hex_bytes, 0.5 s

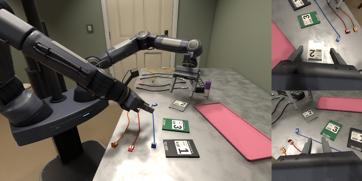R 36 309 495, 70 65 31, 41 0 -91, 30. L 200 307 618, -35 81 -46, -79 0 61, 87. Camera 377, -2 42 91, 100 5 0

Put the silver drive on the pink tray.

8007FF800800800800B997A37F78A780080080036A
